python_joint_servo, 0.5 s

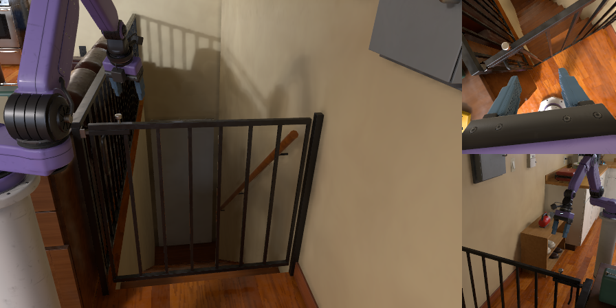R joints 64 -98 34 95 1 25 -172, 473 165 999, 34 25 -91, 44 -90 -8, 63. Camera -196 -673 1346, 73 50 -47, 58 -81 4
arm.servo_j([1.109, -1.709, 0.601, 1.660, 0.023, 0.444, -2.997])
arm.gripper.move(0.063)

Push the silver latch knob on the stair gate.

arm.servo_j([0.940, -1.615, 0.640, 1.674, -0.103, 0.384, -2.820])
arm.gripper.move(0.052)
